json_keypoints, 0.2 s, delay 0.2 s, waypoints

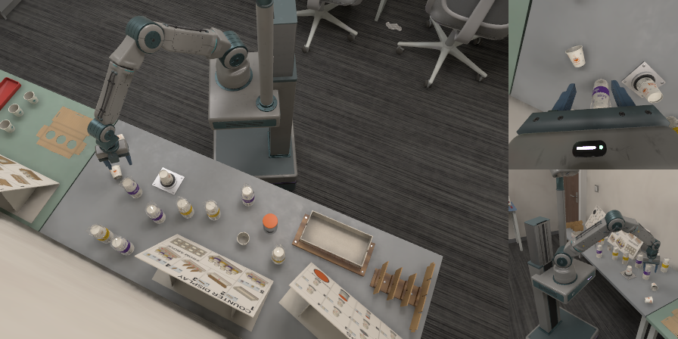R 513 405 136, 7 11 -99, -96 -26 -10, 67. Base. Camera -50 1038 1443, 2 -41 -91, -100 3 -4
{"arm": {"points": [504.5, 391.2, 255.3, 555.3, 415.7, 140.7, 471.5, 393.5, 132.0]}, "base": [0.0, 0.0, 0.000]}

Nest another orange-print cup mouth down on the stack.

{"arm": {"points": [551.3, 425.2, 196.1, 602.2, 418.1, 79.4, 522.5, 385.1, 78.5]}, "base": [0.1, 0.0, 0.000]}
